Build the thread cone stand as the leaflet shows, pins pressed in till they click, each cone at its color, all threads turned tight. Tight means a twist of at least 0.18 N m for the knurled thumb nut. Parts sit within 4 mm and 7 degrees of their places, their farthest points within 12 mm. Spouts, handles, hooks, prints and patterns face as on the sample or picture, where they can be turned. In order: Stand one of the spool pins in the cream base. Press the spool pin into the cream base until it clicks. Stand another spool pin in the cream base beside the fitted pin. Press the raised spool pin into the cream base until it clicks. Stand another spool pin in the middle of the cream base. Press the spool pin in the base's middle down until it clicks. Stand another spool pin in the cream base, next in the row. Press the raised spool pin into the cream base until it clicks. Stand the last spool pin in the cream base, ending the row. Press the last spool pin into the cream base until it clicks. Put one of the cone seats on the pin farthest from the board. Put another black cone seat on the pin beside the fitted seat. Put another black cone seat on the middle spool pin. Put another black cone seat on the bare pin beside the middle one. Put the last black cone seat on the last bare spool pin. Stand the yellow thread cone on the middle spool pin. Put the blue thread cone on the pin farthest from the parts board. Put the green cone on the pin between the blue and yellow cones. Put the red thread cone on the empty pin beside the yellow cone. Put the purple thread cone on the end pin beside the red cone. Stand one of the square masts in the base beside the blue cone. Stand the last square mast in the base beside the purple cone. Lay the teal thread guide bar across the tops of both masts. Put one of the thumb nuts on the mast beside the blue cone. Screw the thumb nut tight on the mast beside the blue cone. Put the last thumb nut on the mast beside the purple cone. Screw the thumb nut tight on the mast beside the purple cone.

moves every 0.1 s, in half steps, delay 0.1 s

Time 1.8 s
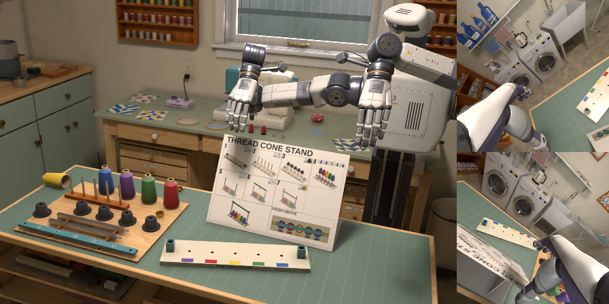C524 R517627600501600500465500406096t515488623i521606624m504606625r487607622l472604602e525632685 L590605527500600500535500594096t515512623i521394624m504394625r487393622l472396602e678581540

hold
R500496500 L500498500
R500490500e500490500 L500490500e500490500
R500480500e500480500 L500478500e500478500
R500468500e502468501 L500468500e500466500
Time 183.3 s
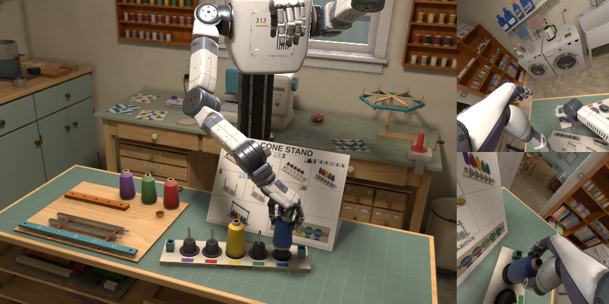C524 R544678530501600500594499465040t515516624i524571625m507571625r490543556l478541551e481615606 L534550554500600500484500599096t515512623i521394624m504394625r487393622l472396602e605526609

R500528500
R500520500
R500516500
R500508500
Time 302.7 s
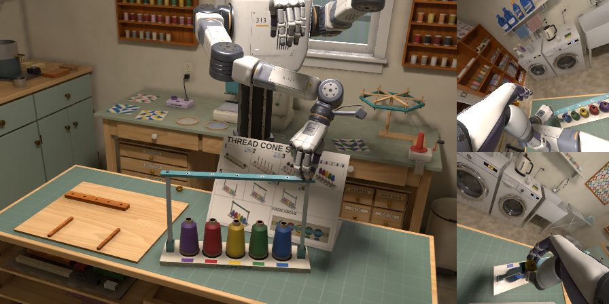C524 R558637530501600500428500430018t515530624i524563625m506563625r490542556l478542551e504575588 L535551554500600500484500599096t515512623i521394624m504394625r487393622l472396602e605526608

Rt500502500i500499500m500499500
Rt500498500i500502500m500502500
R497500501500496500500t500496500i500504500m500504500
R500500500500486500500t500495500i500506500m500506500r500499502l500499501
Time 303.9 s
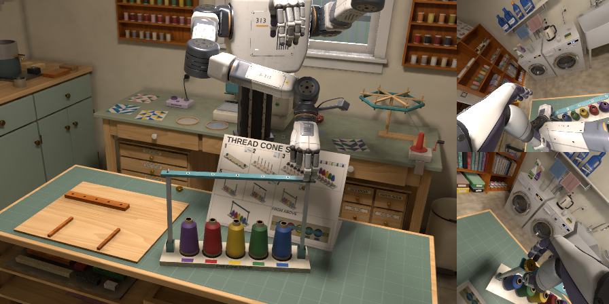C524 R557637530500600500503500400032t515523624i524570625m506570626r490540565l479539558e480571585 L534550554500600500484500599096t515512623i521394624m504394625r487393622l472396602e605526609

R501500498501410498500e456482502
R499500497501422498500
R499500497501428498500
R499500497501432498500
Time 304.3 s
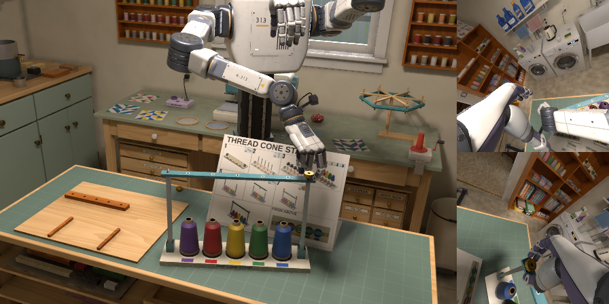C524 R557637530499600500566501425032t515523624i524570625m506570626r490540566l479538559e470568585 L534550554500600500484500599096t515512623i521394624m504394625r487393622l472396602e605526608

R499500497499434497500
R501500498498434499500
R501500498500438500500
R500500500500442500500t500505500i500495500m500494500
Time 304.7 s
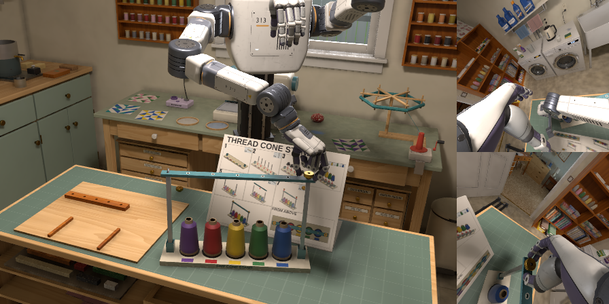C524 R557637530500600500593500464032t515523624i524570625m506570626r490540566l479538559e471574586 L534550554500600500484500599096t515512623i521394624m504394625r487393622l472396602e605526608

R502500501500466500500t500510500
Rt500504500i500495500m500494500
R498500499500502500500t500501500i500495500m500500499
R497500501500508500500t500502500i500499500m500497499
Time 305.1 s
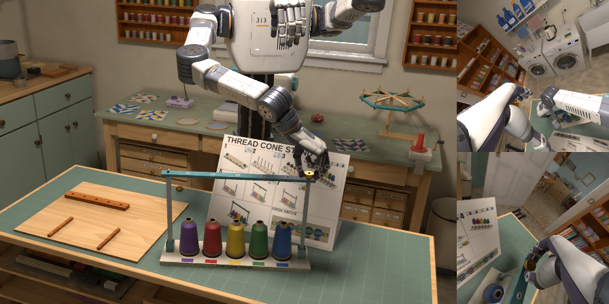C524 R558637530500600500600500490022t515529625i524566626m506565626r490540566l479538559e476577586 L535551554500600500484500599096t515512623i521394624m504394625r487393622l472396602e605526608

R497500501500528500500t501510498i499497499m500495498r500500499l500501499e475484498
R500500500500552500500t502514496i499496498m500493498r500500497l501501497
R500500500499564502500i499495498
R501500503500566500500t502513496i499493498m500492497r500500497l501501497
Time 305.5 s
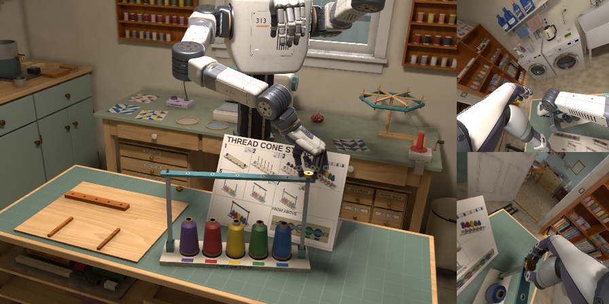C524 R557637530500600501595501469019t515530624i524564625m506564625r490540565l479539558e472574586 L535551554500600500484500599096t515512623i521394624m504394625r487393622l472396602e605527609

R501500503501566498500r500500497e488488500
R502500501500570500500t502513496r500500497l500500498e499506502
R501500498500574500500t502515496i498492498m499491497r500500497l500500498
R501500498498576499500t503517495i498491498m499490497r500500497l500500498
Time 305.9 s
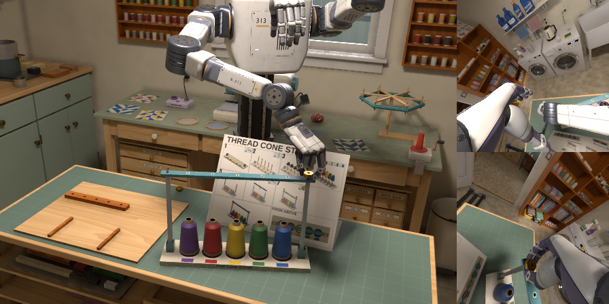C524 R557637530499600501569501428018t515530624i524564625m507564625r490540561l479540554e469570586 L534550554500600500484500599096t515512623i521394624m504394625r487393622l472396602e605526609

R503500499500586500500l500501498
R503500499500600500500m500491497r500501498e564508496
R503500499500608500500l500501499
R501500498500612500500e600508503
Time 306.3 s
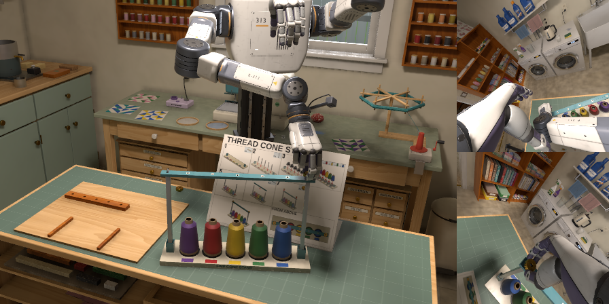C524 R557637530500600500512500401018t515530624i524564625m506563626r490540558l479541552e478572585 L534550554500600500484500599096t515512623i521394624m504394625r487393622l472396602e605526609

R501500498502614501500r499501499l500501499
R501500498502610501500
R502500501502596501500
R501500503502572501500t502516495i499493498m500493497r500501499
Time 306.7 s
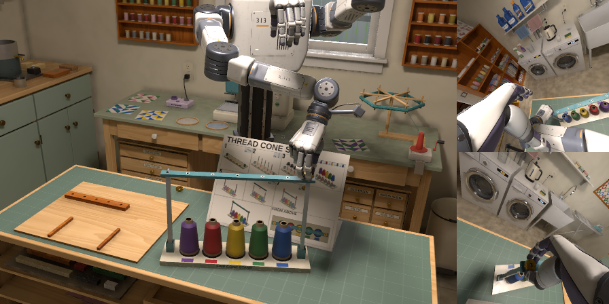C524 R558637530501600500436500423018t515530624i524564626m506563626r490541557l478542551e500575587 L535550554500600500484500599096t515512623i521394624m504394625r487393622l472396602e605526609

R501500503502542501500t501507498i499497499m500497499r500501500
R499500502t500499500i500501500m500501500r500499500
Rt500497500i500503500m500502500r500499500
R497500501500498500500t500496500i500504500m500504500
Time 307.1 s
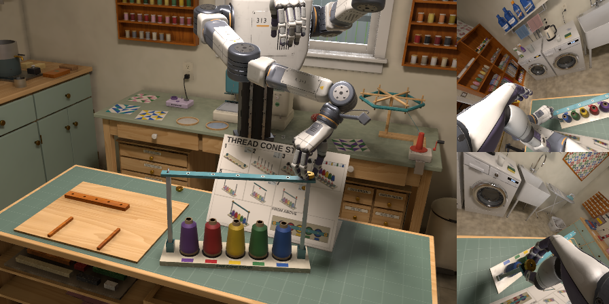C524 R558637530500600500414500450020t514529624i524564626m506564626r490542556l478542551e513576591 L535550554500600500484500599096t515512623i521394624m504394625r487393622l472396602e605526609

Rt500495500i500505500m500507500r500500503l500499501
Rm500505500r500499504l501498505
Rt501498500r500499507l500499504
Rm500500499l501498504
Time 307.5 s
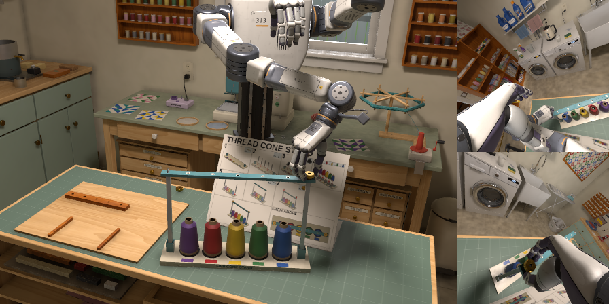C524 R557637530500600500414500449031t514524624i524570626m506570626r490541559l478541553e513576591 L534550554500600500484500599096t515512623i521394624m504394625r487393622l472396602e605526609

R500500500500494500500t500498500i500502500m500501500r500500504l501498503
R498500499500474500500l501499503e464494486
R498500499500450500500m500501500r500500502l500500502
R497500501500428500500
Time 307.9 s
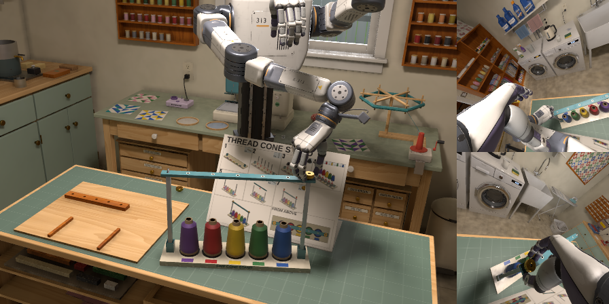C524 R558637530500600500419500442034t515522624i524572626m506571626r490540565l479539558e509575590 L535551554500600500484500599096t515512623i521394624m504394625r487393622l472396602e605526609

R497500501500414500500l500500501e403488477
R497500501500410500500l500500501
R499500502500410500500
R502500501501408498500e415486495
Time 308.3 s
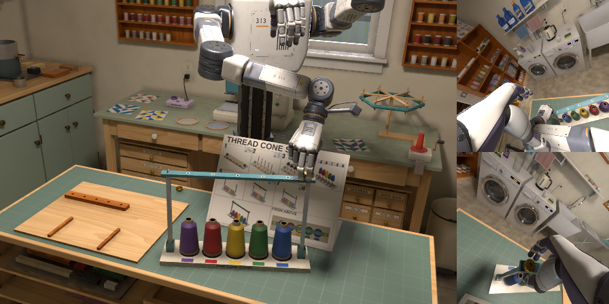C524 R557637530499600500465500406035t515522624i524572626m506572625r490540566l479539559e490573585 L534551554500600500484500599096t515512623i521394624m504394625r487393622l472396602e605527609

R500498500501408498500
R498498499499410497500
R498500499501412498500
R501502498501420498500e467484503
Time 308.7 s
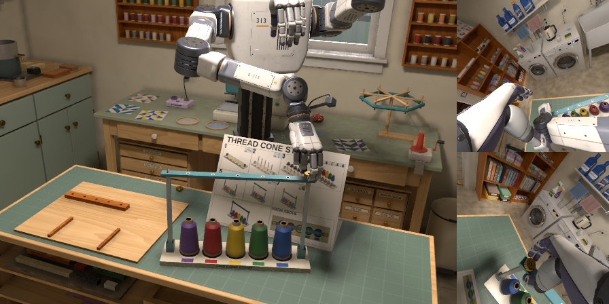C524 R557637530499600500532500405035t515522624i524572626m506572625r490540566l479539559e474571585 L535550554500600500484500599096t515512623i521394624m504394625r487393622l472396602e605526609

R502500497501426498500
R499498497500430500500
R499498497500432500500
R499500497500432500500
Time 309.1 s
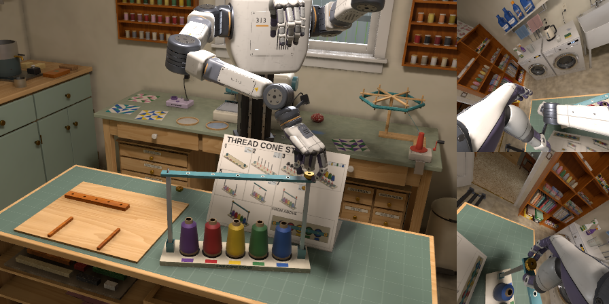C524 R557637530499600500578501437035t515522624i524572626m506572625r490540566l479539559e469570586 L534550554500600500484500599096t515512623i521394624m504394625r487393622l472396602e605526609

R501502498501428498500
R501500498501424498500
R501500498498430499500
R502500501498442499500
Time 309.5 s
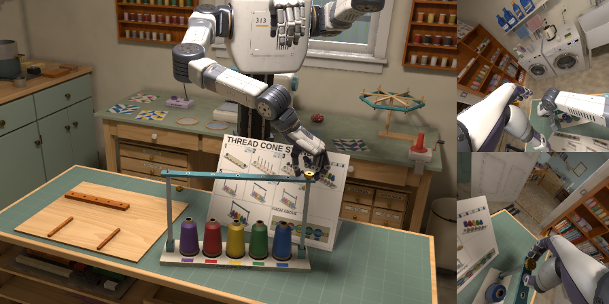C524 R557637530500600501599501485035t515522624i524572626m506572625r490540566l479539559e475577586 L534550554500600500484500599096t515512623i521394624m504394625r487393622l472396602e605526609

R502500501500460500500
R502500501500482500500
hold
hold
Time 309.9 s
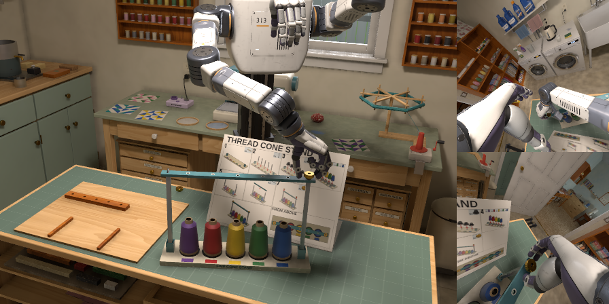C524 R558637530500600500599500515035t515522624i524572626m506572625r490540566l479539559e485578586 L535550554500600500484500599096t515512623i521394624m504394625r487393622l472396602e605526609

hold
hold
hold
R499500497
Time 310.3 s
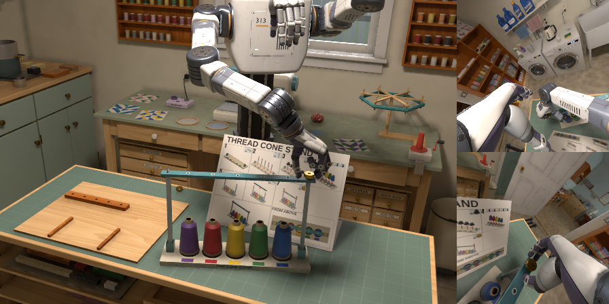C524 R557637530500600500599500515035t515522624i524572626m506572625r490540566l479539559e485578586 L534550554500600500484500599096t515512623i521394624m504394625r487393622l472396602e605526609

hold
hold
hold
Rt500512500i499487500m500488500
R501500498
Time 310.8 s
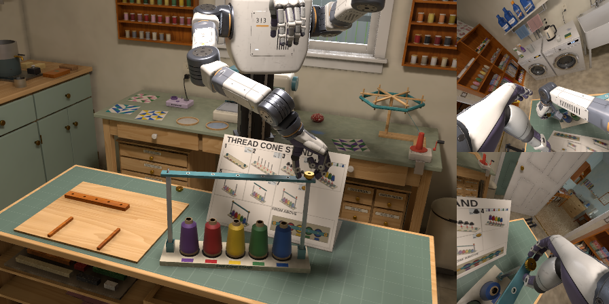C524 R557637530500600500599500515035t515522624i524572626m506572625r490540566l479539559e485578586 L534550554500600500484500599096t515512623i521394624m504394625r487393622l472396602e605526609

Rt500512500i500493500m500489500
R500500500500502500500t501504498i500497498m500499498
R500502500500504500500t502514495i499493497m500495496r500501498l500501498
R498502499500506500500t502518493i498491496m500493495r500500497l501500497
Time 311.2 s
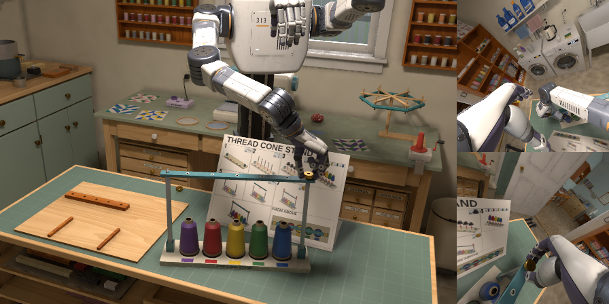C524 R557636530500600500599500514020t514528625i524564626m506563626r490540566l479539559e485578586 L535550554500600500484500599096t515512623i521394624m504394625r487393622l472396602e605526609

R498500499500516500500r500500497l501501497e474492500
R498500499500528500500i498490497m499491497r500500497l501501498
R499498502500542500500t503517495r500500497l500500498
R499498502500552500500r500500497l500500498
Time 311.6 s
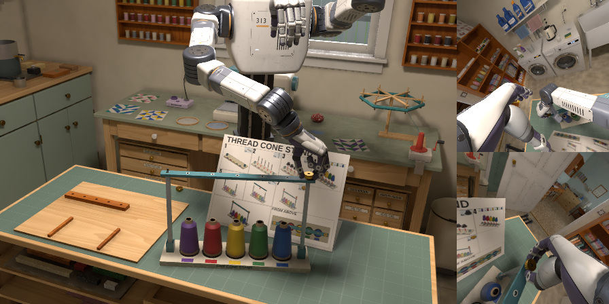C524 R557637529500600500600500502018t514530624i524563625m506564625r490540562l479540556e480577586 L535551554500600500484500599096t515512623i521394624m504394625r487393622l472396602e605527609

R499500502500556500500
R500500500500556500500r500501497l500501498
R500500500500556500500e478466498
R500500500500556500500
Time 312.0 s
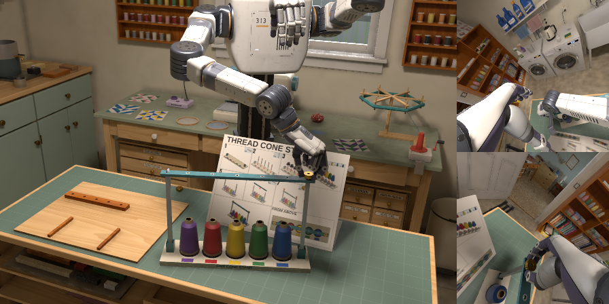C524 R557637530500600500593500464018t514530624i524563625m506563625r490540559l479540554e471574586 L534550554500600500484500599096t515512623i521394624m504394625r487393622l472396602e605526609

R499500502500558500500t504518495r500501498l500501498
R499500502500558500500t505519494i498490497m500490496
R500500500500558500500t506521493i498489497m500489495e512480496
R500500500500558500500t506523492i498489496m500487494r499501499
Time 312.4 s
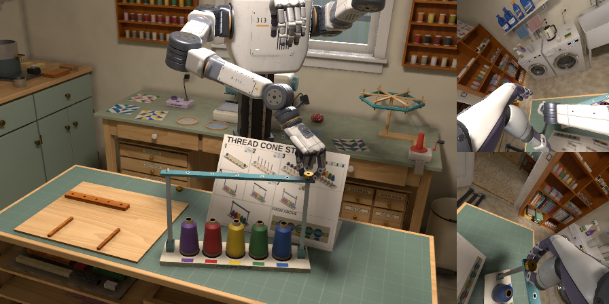C524 R557637530500600500571500429018t513530624i524562625m506564626r490542557l478542551e470567585 L535550554500600500484500599096t515512623i521394624m504394625r487393622l472396602e605526609

R498500499501558498500t507524492i498489497m499486494
R498498499501556498500m499485494r499501499
R499500502499480502500
R497500501499458502500t510524492m499483493r500501500
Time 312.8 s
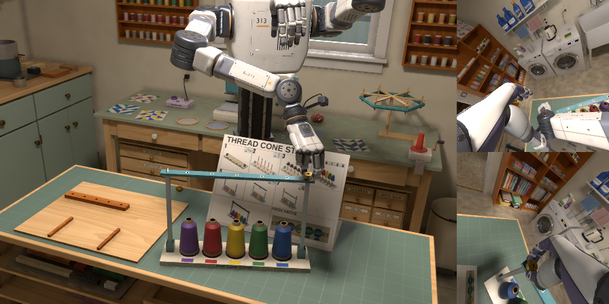C524 R558637530500600500537500407017t511531624i524560625m506566626r490542556l478542551e474567585 L535550554500600500484500599096t515512623i521394624m504394625r487393622l472396602e605526609

hold
hold
Rt504523491i498489495m499486493
hold
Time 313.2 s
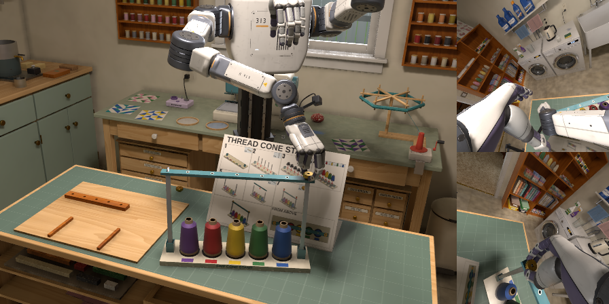C524 R558637530500600499553499415017t516531624i524561626m506564626r490543556l478542551e472567585 L534550554500600500484500599096t515512623i521394624m504394625r487393622l472396602e605526609

hold
R497500501501504498500
R498500499501510498500e506496499
R498500499501518498500
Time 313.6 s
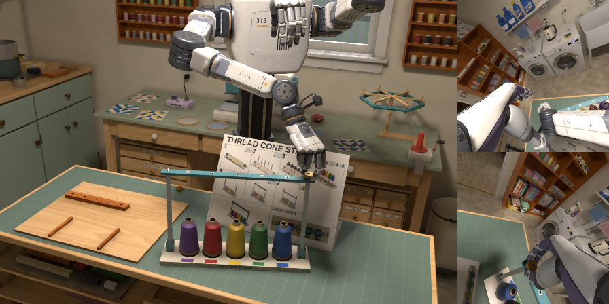C524 R558637530500600500552500415016t515531624i524561625m505564625r490543556l478542551e472567585 L535550554500600500484500599096t515512623i521394624m504394625r487393622l472396602e605526609

R498500499500522500500
R500500500502520501500
R498500499502514501500
R497500501500510500500
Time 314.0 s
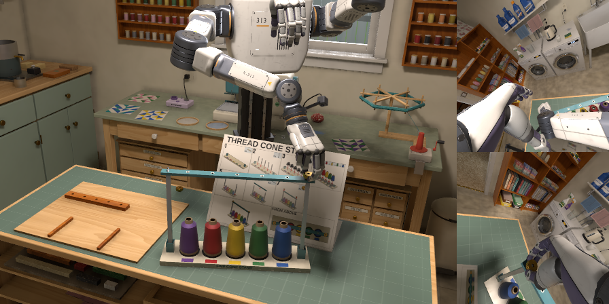C524 R558637530500600500541500409016t514531624i524561625m505565625r490543556l478542551e474567585 L535550554500600500484500599096t515512623i521394624m504394625r487393622l472396602e605526609

R497500501500510500500
R497500501500508500500
R498500499500508500500
R498500499500510500500
